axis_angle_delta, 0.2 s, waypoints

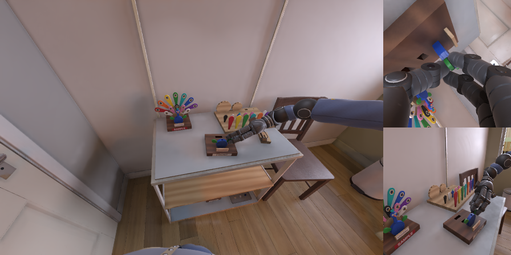R 630 -124 851, -28 84 -47, -75 11 65, 0, tips 0 -7 176, 15 10 178, -15 5 176. Base. Camera 138 6 1336, 74 12 -66, 15 -99 -1

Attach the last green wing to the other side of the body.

position: 0.0 0.0 -0.1; thumb: 0.0 -0.3 0.0; index: 0.0 0.2 0.0; middle: 0.0 0.2 0.0
base: 0.0 0.0 0.0
